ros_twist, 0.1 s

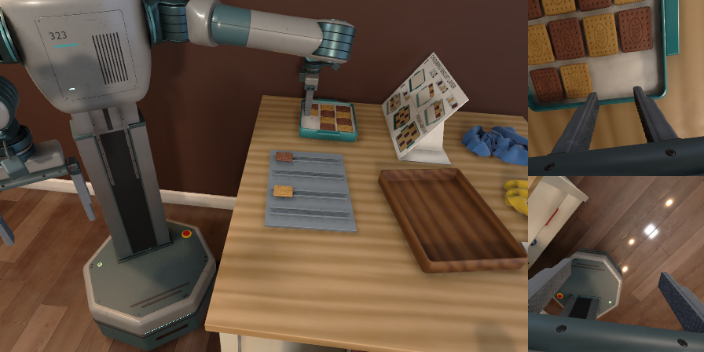R 496 -164 264, 0 0 -100, 0 -100 0, 128. L 68 728 91, -5 4 -100, 82 -56 -6, 51. Base. Camera 1077 -31 774, -67 38 -64, 47 88 3

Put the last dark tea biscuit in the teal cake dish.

right_twist: {linear: {x: 0.000, y: 0.000, z: 0.000}, angular: {x: 0.00, y: 0.00, z: 0.00}}
right_gripper: {position: 0.128}
left_twist: {linear: {x: 0.147, y: -0.177, z: 0.004}, angular: {x: -0.04, y: -0.03, z: 0.02}}
left_gripper: {position: 0.051}
cmd_vel: {linear: {x: 0.000, y: 0.000}, angular: {z: 0.00}}
